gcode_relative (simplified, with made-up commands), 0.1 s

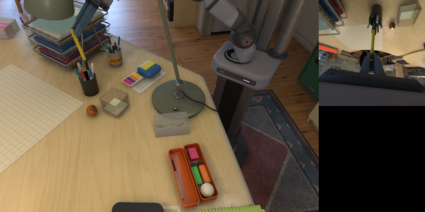R 557 -471 299, 71 -20 -68, 26 96 -1, 13. Camera 1025 222 732, -56 -39 -73, -57 82 0

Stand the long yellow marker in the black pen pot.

G91 G1 X0.0 Y-0.1 Z-6.4 A0.0 B0.0 C0.0 S0.4
